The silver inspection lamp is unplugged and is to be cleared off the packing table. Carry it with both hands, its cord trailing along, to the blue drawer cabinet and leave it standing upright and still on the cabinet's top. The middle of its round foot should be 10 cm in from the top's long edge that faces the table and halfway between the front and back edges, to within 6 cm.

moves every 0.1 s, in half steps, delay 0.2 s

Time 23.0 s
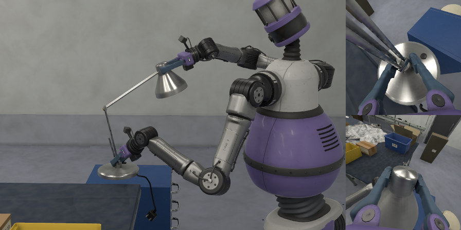C515 R487573696409535478478504597052e588571769 L443667692445565552569500572030e533658618

R511506564500526500500 L508504604504526500500
R509510566500524500500 L508508604502524500500
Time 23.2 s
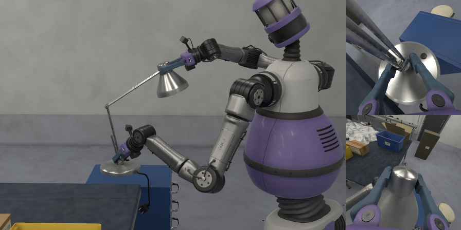C515 R488574701407534485486504599052e590571771 L443668701449565556575501567030e529658623

R507514566500524500500 L508512604502522500500
R507520566502522500500 L508516602504522500500
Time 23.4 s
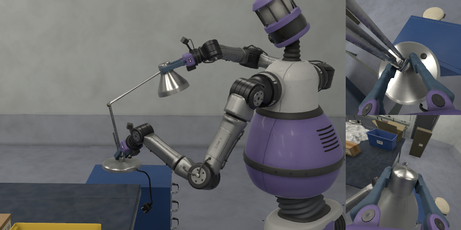C515 R489576711406535496497504600052e591571774 L444670715456565562582501558030e525657629

R507524568500520500500 L508522598502518500500
R505530570500518500500 L508528596502518500500
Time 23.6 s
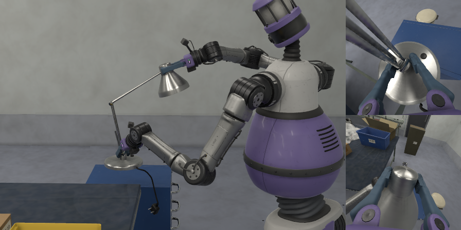C515 R489578718406534503505504600052e593573776 L445673727461564566586501550030e522656636

R505540568500516500500 L508538592502514498500
R505548564502514500500 L507546586502512498500e495484574
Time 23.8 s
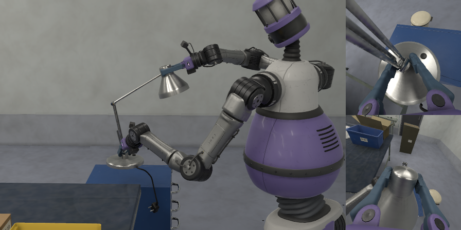C515 R489582726407534509512504599052e595576779 L445677737465565568590501545030e520654643

R505560558500512500500 L507558574502510498500
R505566548500508500500e518536522 L507564560
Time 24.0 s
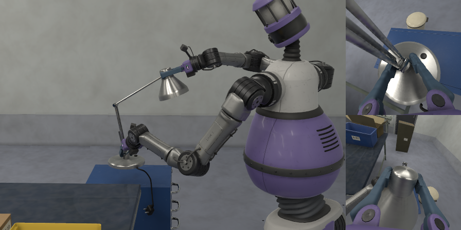C515 R489588733407534514516504599052e597579782 L446682747469565570592501540030e519652652

R505566532500506500500e512534514 L507564538504502498500e502490530
R506556516e506532506 L506554522e501490532
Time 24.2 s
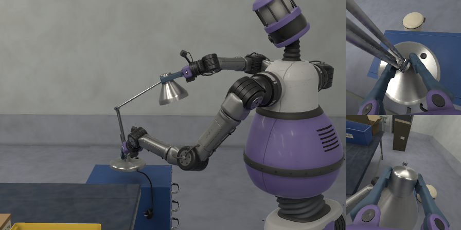C515 R489594738407534516518504598052e599584785 L446688752471565570593501538030e519650658

R504544504e504530502 L502540508
R504532502e500522498 L502528506
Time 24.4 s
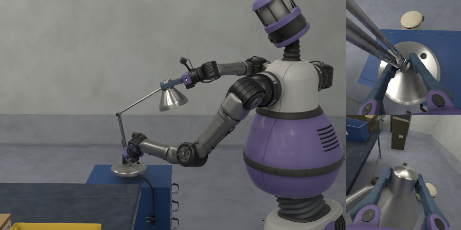C515 R489602741408534517519504598052e600588786 L446696756471564571593501537030e519649661

R504522498e500516498 L502518502
R506514498e500506500 L502510502
